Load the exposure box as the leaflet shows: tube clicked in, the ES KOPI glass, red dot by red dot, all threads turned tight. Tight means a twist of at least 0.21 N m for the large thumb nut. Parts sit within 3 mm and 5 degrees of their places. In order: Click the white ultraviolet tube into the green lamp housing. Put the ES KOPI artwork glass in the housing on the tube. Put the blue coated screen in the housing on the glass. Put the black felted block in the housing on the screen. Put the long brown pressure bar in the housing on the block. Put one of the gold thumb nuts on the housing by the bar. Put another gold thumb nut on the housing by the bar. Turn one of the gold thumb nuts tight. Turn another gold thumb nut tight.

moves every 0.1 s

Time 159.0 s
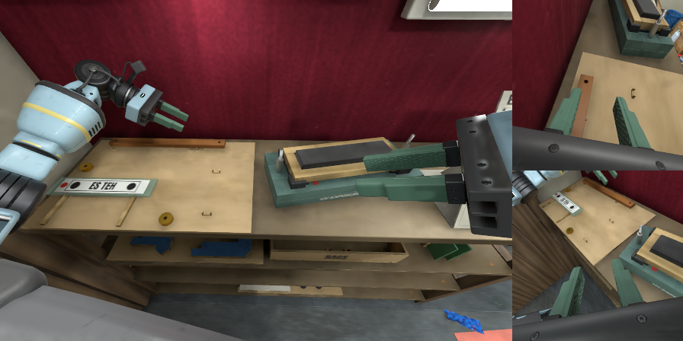C547 R530543291431558543553500585037e634539235 L446578371584554499497502400042e389566298

L477508504500501500500
L489504502
L497501501
hold
hold
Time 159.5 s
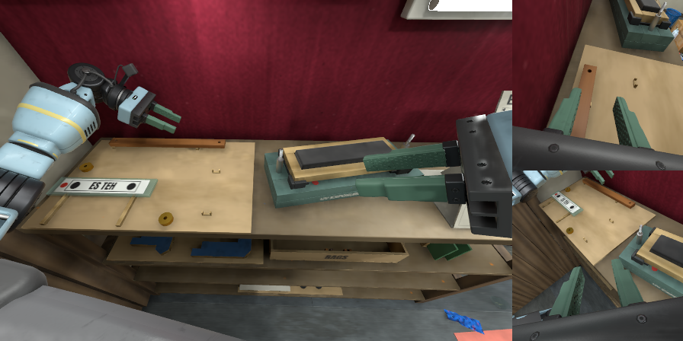C547 R530543291431558543553500585037e634539235 L441580372584554498497502400042e389565298

L505508504499500501500
L509517509
L511525511499500500500
L510530510499500500500
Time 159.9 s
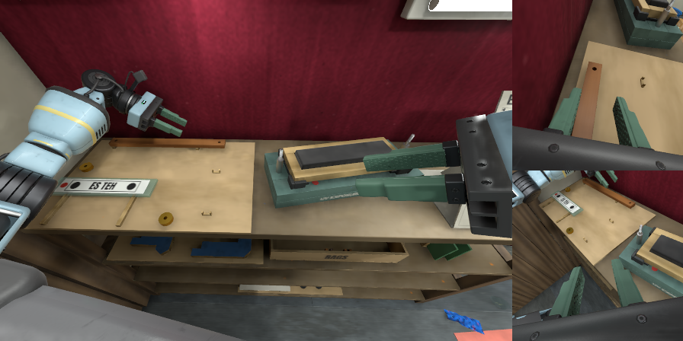C547 R530543291431558543553500585037e634539235 L444586375584554497497500400042e394566300

L506530506
L502527502
L500521500
L500515500
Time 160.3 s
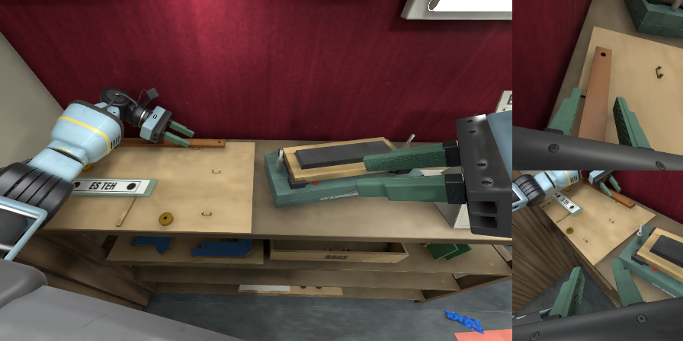C547 R530543291431558543553500585037e634539235 L446598377584554497497500400042e398570301

L500509500
hold
hold
L500499500500500500479
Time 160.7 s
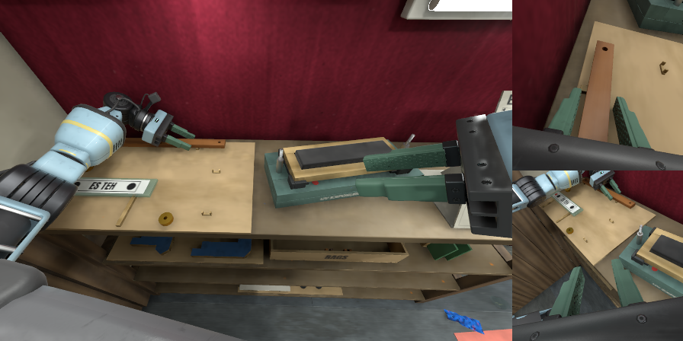C547 R530543291431558543553500585037e634539235 L446600377584554497497500400042e398570301

hold
hold
hold
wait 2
L500490497
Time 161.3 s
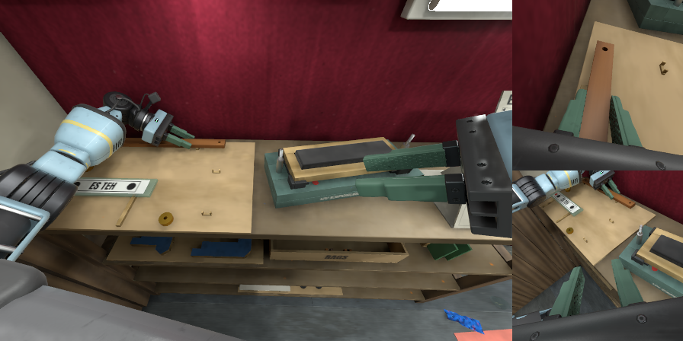C547 R530543291431558543553500585037e634539235 L446600377584554497497500400029e398570301

L500479494
L500471491
L502467490
L510466488500501500500
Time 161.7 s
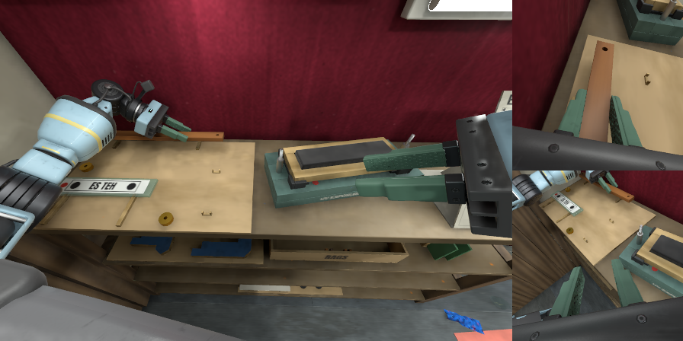C547 R530543291431557543553500585037e634539235 L446589373584555497497500400029e393569299

L520468487500503500500
L534475487500505500500
L544481487500506500500
L550484485500507500500
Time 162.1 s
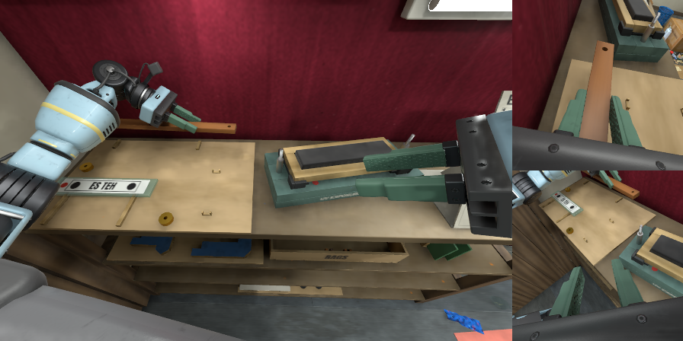C547 R530543291431558543553500585037e634539235 L460577367583555492490500400029e394567300

L550485484500507500500
L549485481500507500500
L547485479500506500500
L545485476500506500500
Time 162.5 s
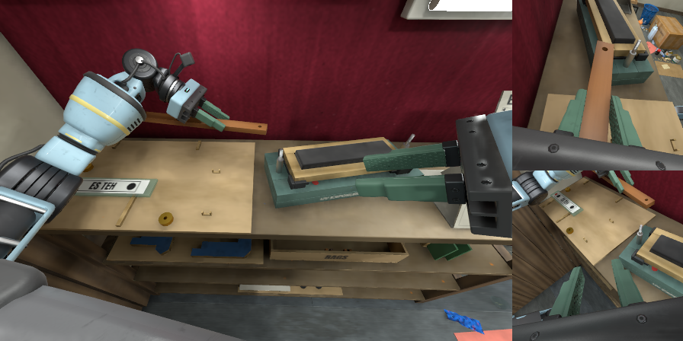C547 R530543291431558543553500585037e634539235 L481571359582555484480500402029e402567304

L544485473500507500500
L544486472500506500500
L545487473500505500500
L548489479500502500500
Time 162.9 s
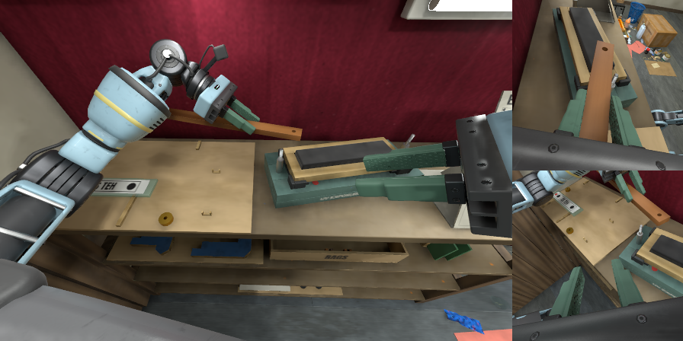C547 R530543291431558543553500585037e634539235 L501565347580555476472500404029e411567307

L551492486500498500500
L553497495500494500500
L553500502500492499500
L553502505500490499500
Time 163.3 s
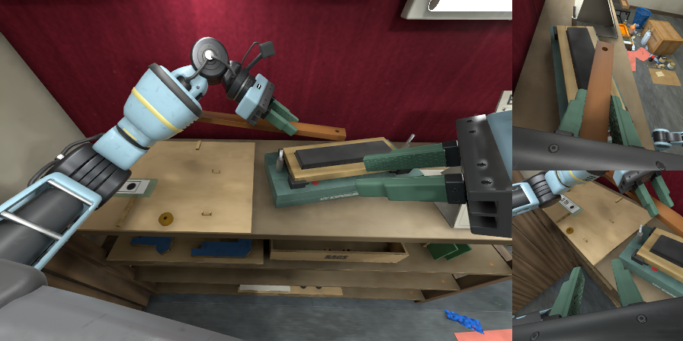C547 R530543291431558543553500585037e634539235 L524563344582554481478500402029e424566310

L554503505500488500500
L554503502501488500500
L553504499501488500500
L553503497500488500500
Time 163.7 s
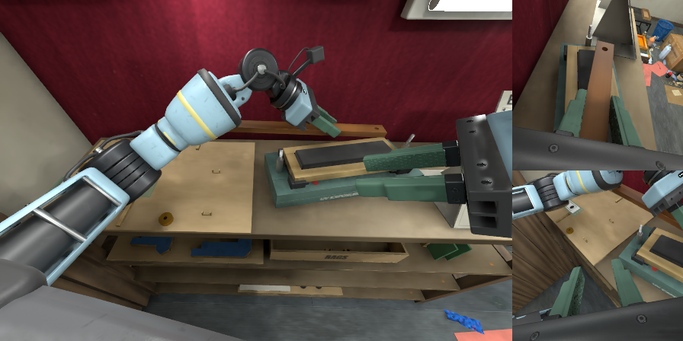C547 R530543291431558543553500585037e634539235 L547565344584554496495500400029e440564311

L552503495500488500500
L550503493501489500500
L546502492501490500500
L536502494500492500500
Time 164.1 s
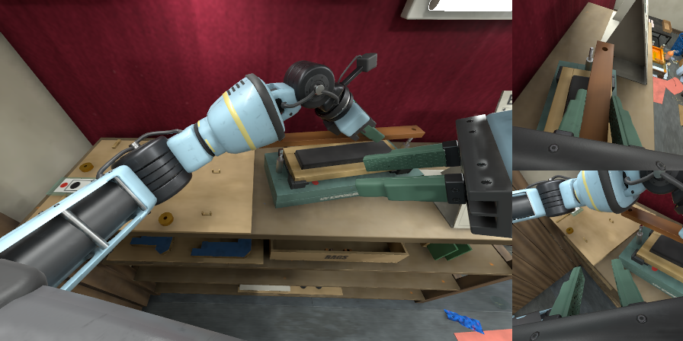C547 R530543291431558543553500585037e634539235 L570566341584554509511500401029e456561309

L524502496500495500500
L511501499500497500490
L503501500
hold
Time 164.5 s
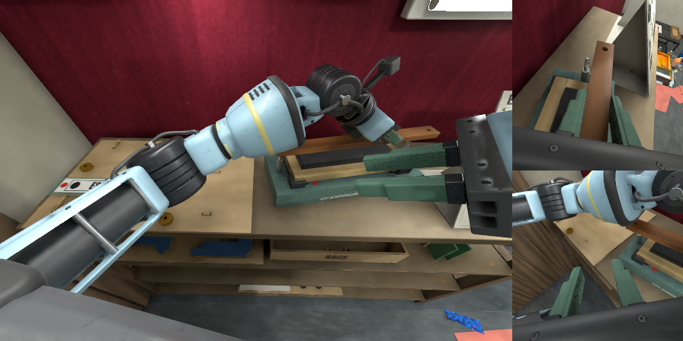C547 R530543291431558543553500585037e634539235 L576566340583554513516500401029e461559307

hold
hold
hold
L499500509500500502500
L498501516500500503500
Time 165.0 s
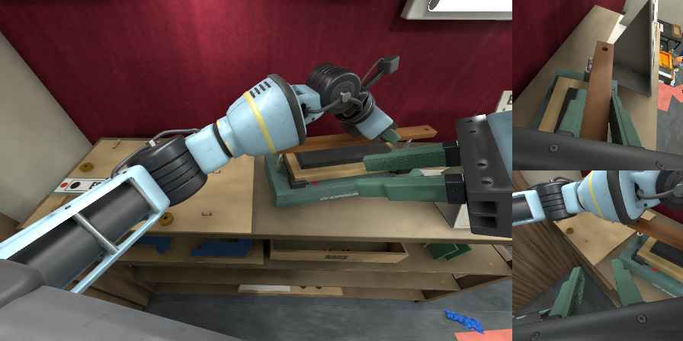C547 R530543291431558543553500585037e634539235 L576566342582555513516500401029e462559307

L498504514
L498508510500500502500
L498506505
hold
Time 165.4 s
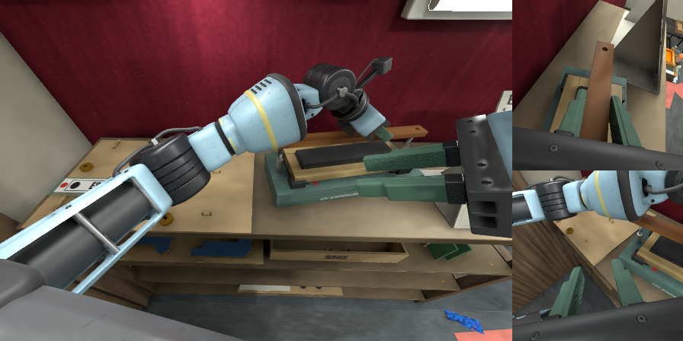C547 R530543291431558543553500585037e634539235 L575569346581557513516500401029e464558307

L500500500
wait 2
L501501500
L501502500499500501500
L501502501
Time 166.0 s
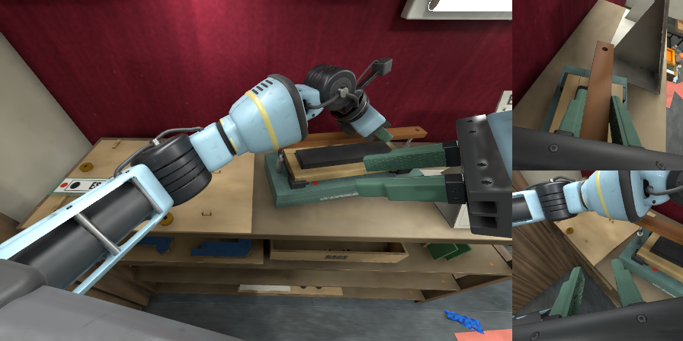C547 R530543291431558543553500585037e634539235 L576569346581558512516500401029e464558307

L501501501500500501500
L501501501
L501501500
L500501499
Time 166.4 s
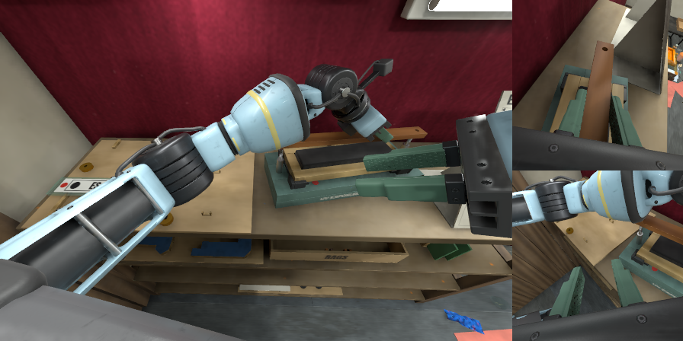C547 R530543291431558543553500585037e634539235 L576570346580558513516500401029e465557306

L500501498500500501500
L499501500
hold
L499501501
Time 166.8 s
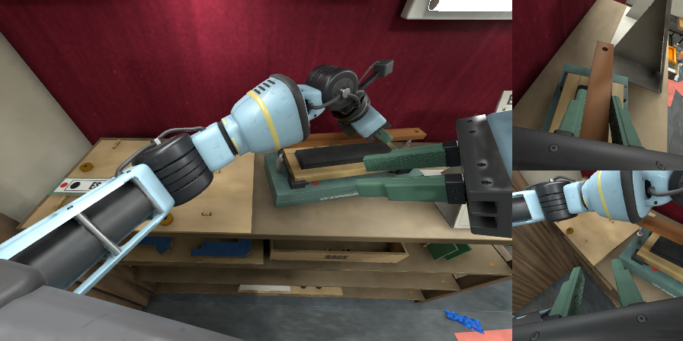C547 R530543291431558543553500585037e634539235 L576570346580559513516500401029e465557306

L500502500
L500503499
L501503499500499499500
L500503499
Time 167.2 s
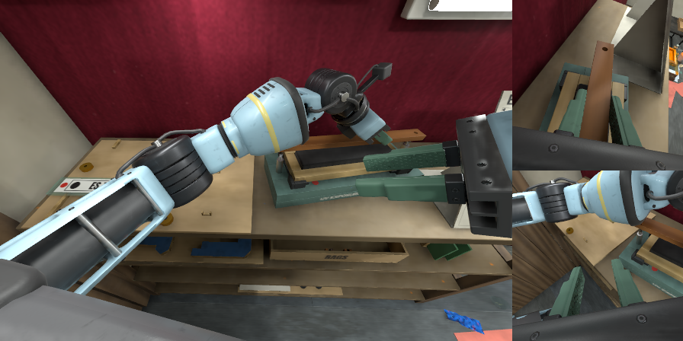C547 R530543291431558543553500585037e634539235 L576571346580558513516500401029e465558306

L500504499500499499500
L500504499500499499500
L500503500
L500503501
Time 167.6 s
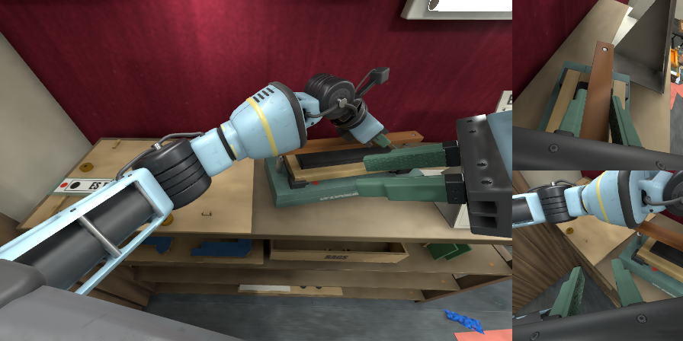C547 R530543291431558543553500585037e634539235 L576573346580558514518500402029e464560306

L500502501500501499500
L500502501499502498500
L500502502498503498500
L500503502498503498500
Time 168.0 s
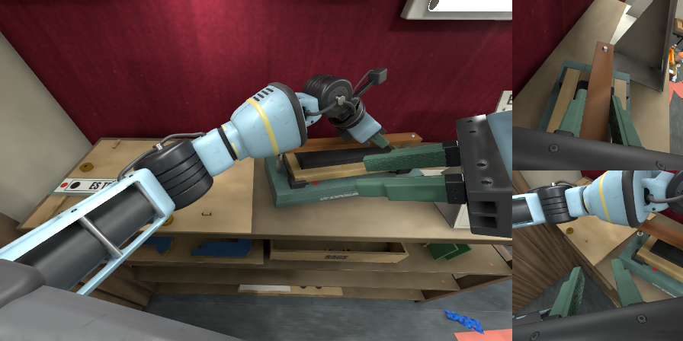C547 R530543291431558543553500585037e634539235 L576574346581557511515497401029e465560306

L500503502497502498500
L500504501498501500500
L500505501499501500500
L501506501
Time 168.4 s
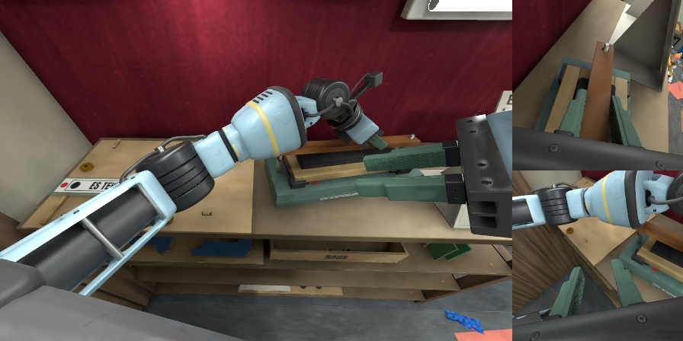C547 R530543291431558543553500585037e634539235 L576576347581558509515494401029e465560306

L501505501
L501504501501501498500
L501504501501501497500
L500504501501501497500
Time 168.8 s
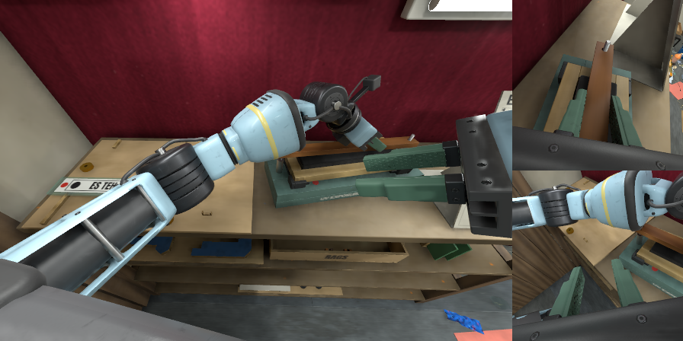C547 R530543291431558543553500585037e634539235 L576577347582557510515495401029e465562306

L500504500501501497500
L500503500503500498500
L500502499504500500500
L500502499503500500500
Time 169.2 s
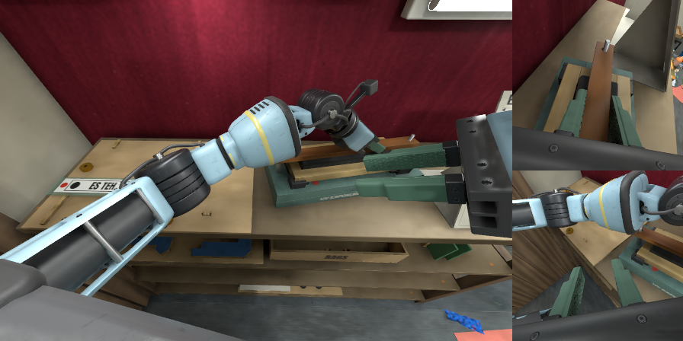C547 R530543291431558543553500585037e634539235 L576578346584553512515498401029e463564305

L500502499502500500500
hold
hold
L500500500
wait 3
L500500500500500500515
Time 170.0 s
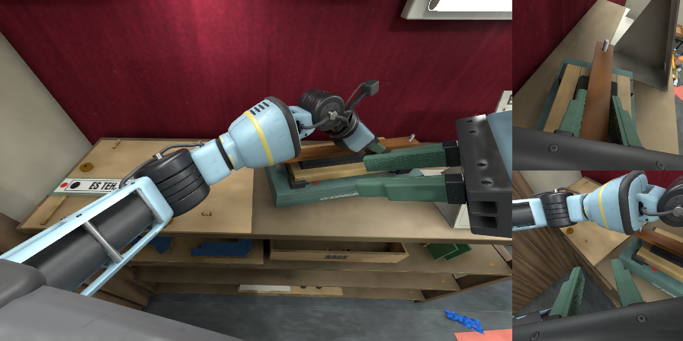C547 R530543291431558543553500585037e634539235 L576578346584553513515500401029e462565306

hold
hold
hold
hold
L500494500
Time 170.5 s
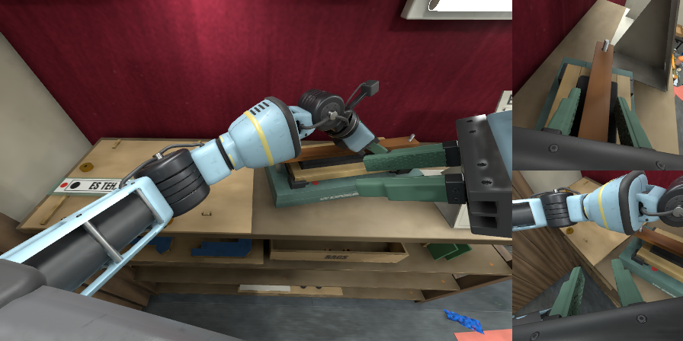C547 R530543291431558543553500585037e634539235 L576578346584553513515500401044e462564306

L500485499
L498475499
R500500500500500500512 L495469499500499500500
R500503504499501498500 L486469498
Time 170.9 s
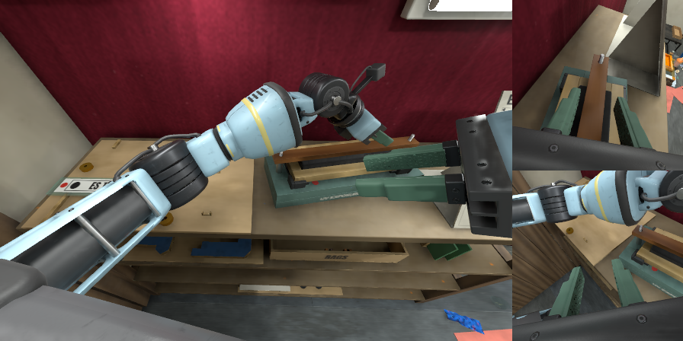C547 R530543291431557543553500585044e634539235 L575569346583553513516500401044e462560307

R501506510498502496500 L476471496500498500500
R502510518496503494500 L465476495500496500500
R503514525494505491500 L457480493499496501500
R505517529492506489500 L454483490499496501500
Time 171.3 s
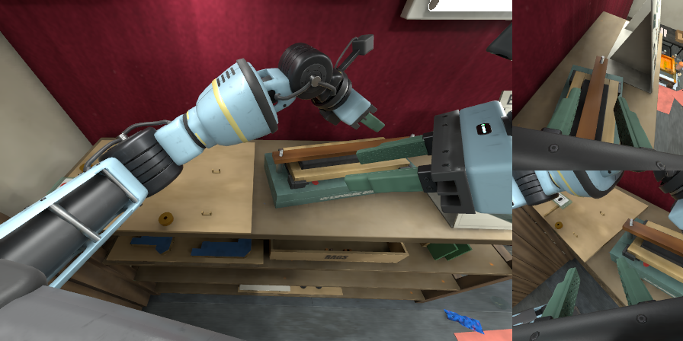C547 R531548298438566543557500582049e630538242 L561558344582554517521500402044e448558311

R506518531492506489500 L454483488500496501500
R506517530492506489500 L455483487500496501500
R506515527493506490500e484491522 L455483487499496501500
R505512521494505492500 L454484488499496501500
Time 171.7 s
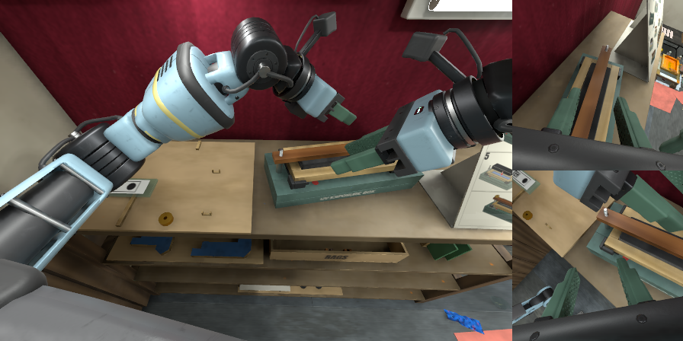C547 R533554309451578539563500578049e623535253 L543551339581555522526500404044e430557313

R504509515496503494500 L453485490499496501500
R503505508498502497500 L453485490499496501500
L454484489499496501500
L456485488500496501500
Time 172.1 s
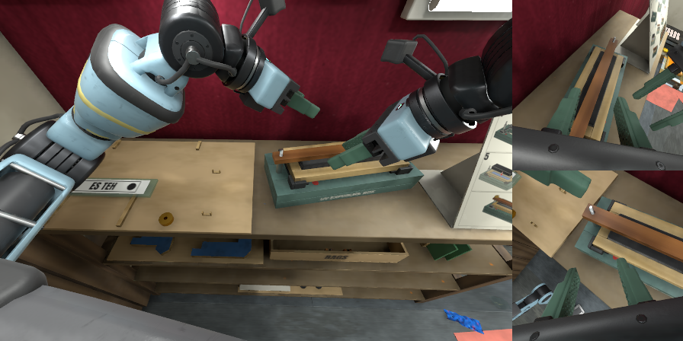C547 R535557315459583537566500575049e621535256 L520544334578556528534500406044e413555311

L459486488500497501500
L468489490499497501500
L478492492499498501500
R500500500 L489496495
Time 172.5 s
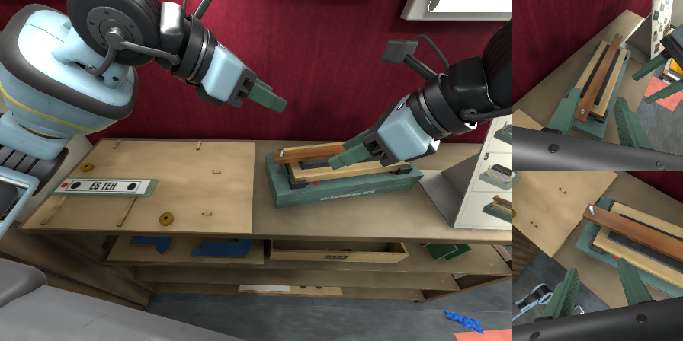C547 R535557315459583537566500575049e621535256 L507539330576557531538500407044e402553307

hold
L500500500
hold
hold
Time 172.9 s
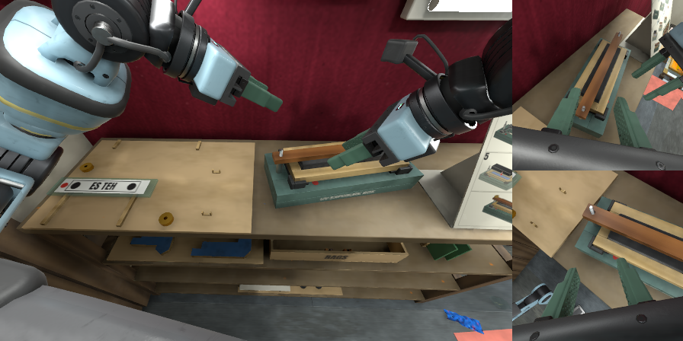C547 R535557315459583537566500575049e621535256 L505539329576557531538500407044e401552307

B499499504
B497495512
B495491523
B493487534
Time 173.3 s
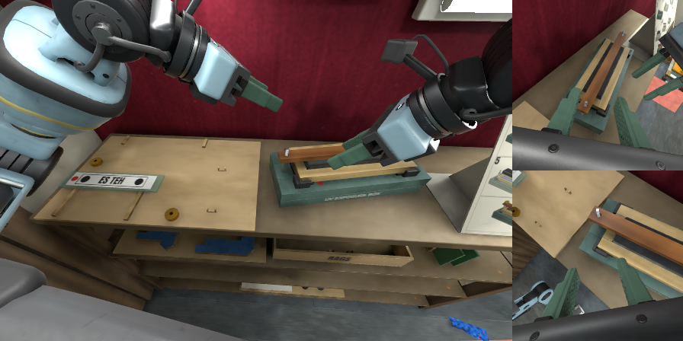C547 R535557315459583537566500575049e621534255 L505539329576557531538500407044e402552309

B491484543
B489480551
B487477559
B486475566
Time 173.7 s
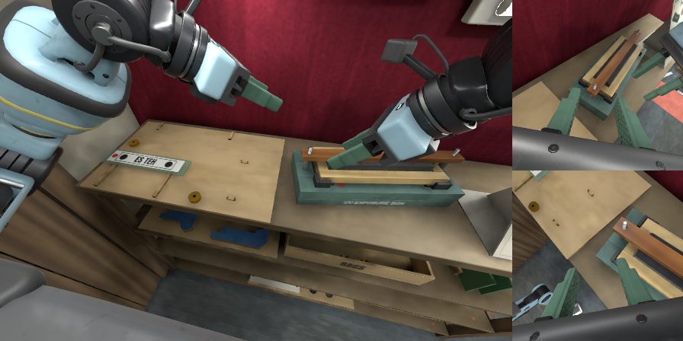C547 R535557315459583537566500575049e621534254 L505539329576557531538500407044e403552311

B486473571
B485471575
B485470578
B484469580
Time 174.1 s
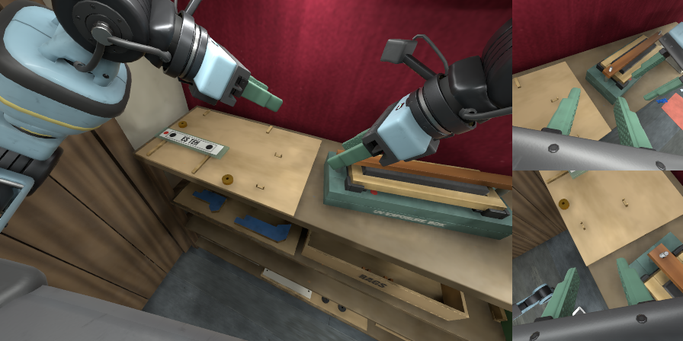C547 R535557315459583537566500575049e621534254 L505539329576557531538500407044e403552311

B484469579
B484470577
B485472574
B486473570
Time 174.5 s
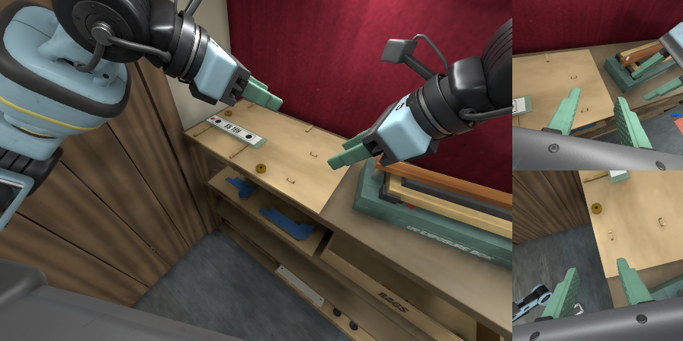C547 R535557315459583537566500575049e621535257 L505539329576557531538500407044e401552307

B487475564
B489478557
B490482550
B491485541
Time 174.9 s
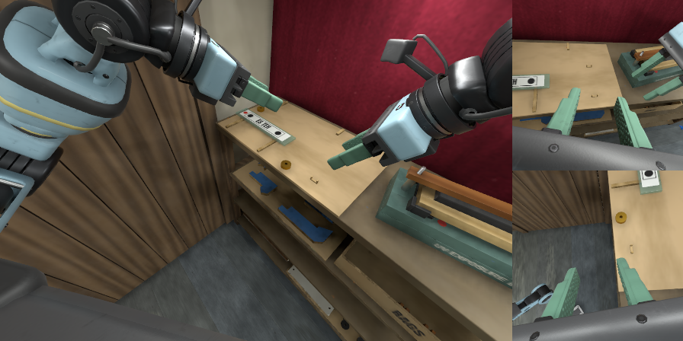C547 R535557315459583537566500575049e621534255 L505539329576557531538500407044e402552309

B493488531
B495492521
B498496511
hold
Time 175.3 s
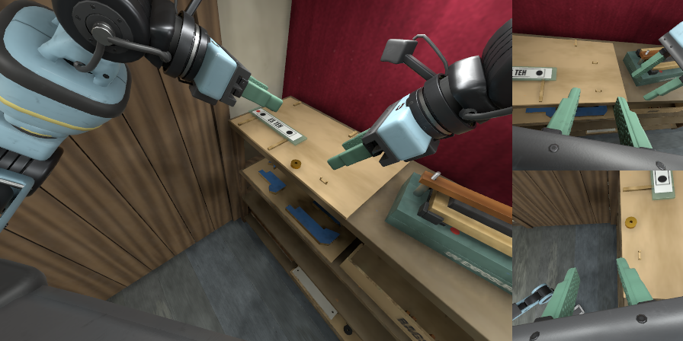C547 R535557315459583537566500575049e621535257 L505539329576557531538500407044e401552307

hold
hold
hold
R504505504498502498500
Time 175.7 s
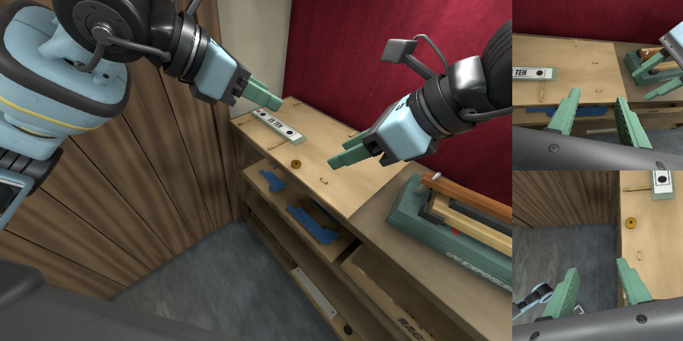C547 R535558315459584537567500575049e621535257 L505539329576557531538500407044e401552307

R508511510496503496500
R513517516494505494500
R516522520492507492500
R514524524491509491500
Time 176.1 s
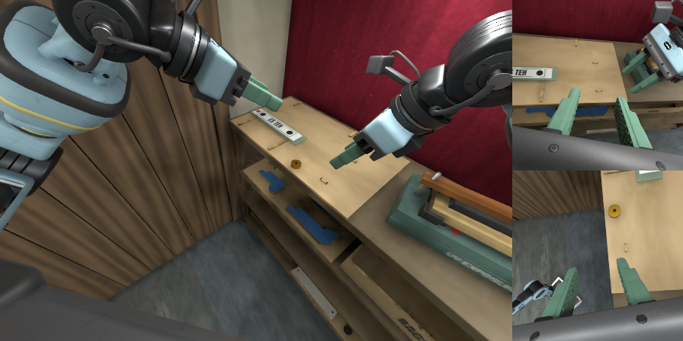C547 R541566323471591531573501568049e618535260 L505539329576557531538500407044e401552307

R508523527491509491500
R499521530490509491500
R490519532489509491500
R484517532489509491500
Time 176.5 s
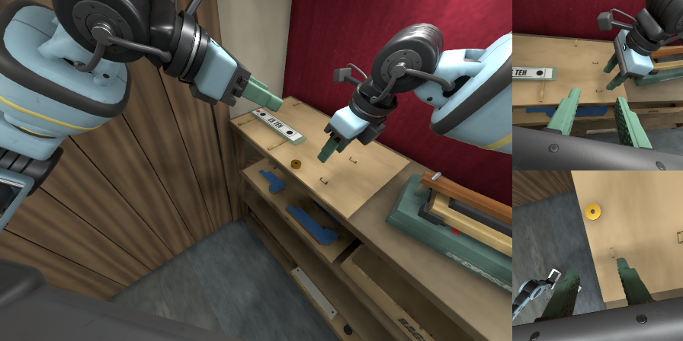C547 R540574334485597520581501559049e605535272 L505539329576557531538500407044e401552307

R482517532489509492500
R482516530490508493500
R482514527491507493500
R485511520493506495500
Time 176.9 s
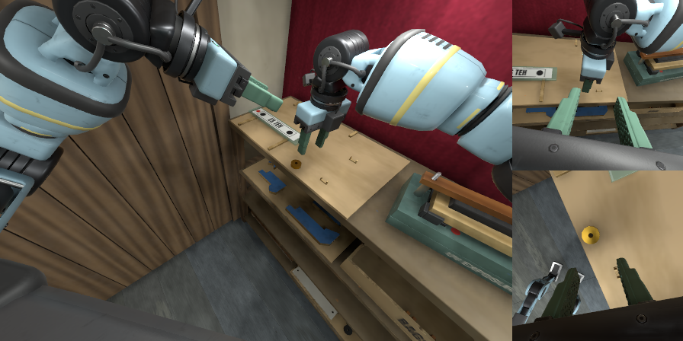C547 R532581348498600503588500548049e581534284 L505539329576557531538500407044e401552307

R490507513495504497500
R496503506498502498500
R498501502
hold
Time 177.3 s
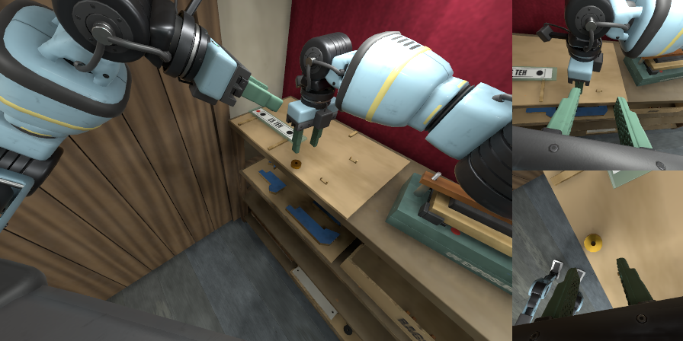C547 R530583351500600500589500545049e572535286 L505539329576557531538500407044e401552307

hold
hold
hold
R497508503
R495517506
